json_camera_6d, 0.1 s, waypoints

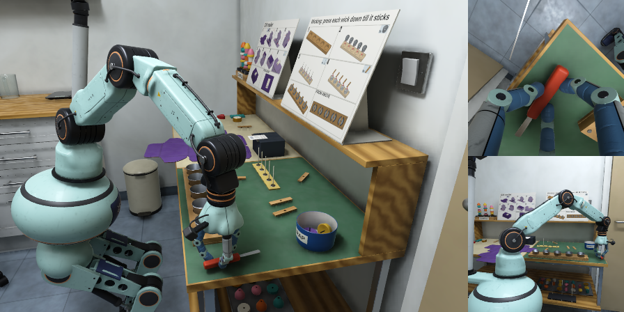R -30 231 696, -2 93 36, -36 -35 87, 26, tips 0 -11 147, 21 15 148, -22 15 148. Base. Camera 503, -1 -93 -38
{"arm": {"position": [-0.030, 0.231, 0.696], "rotation": [-0.934, 0.113, -0.338, -0.356, -0.347, 0.868], "gripper": 0.026, "thumb": [0.000, -0.011, 0.147], "index": [0.021, 0.015, 0.148], "middle": [-0.022, 0.015, 0.148]}, "base": [0.000, 0.000, 0.000]}

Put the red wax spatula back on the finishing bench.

{"arm": {"position": [-0.030, 0.240, 0.699], "rotation": [-0.935, 0.110, -0.337, -0.353, -0.345, 0.869], "gripper": 0.012, "thumb": [0.000, 0.008, 0.135], "index": [0.016, 0.001, 0.144], "middle": [-0.018, 0.001, 0.145]}, "base": [0.000, 0.000, 0.000]}
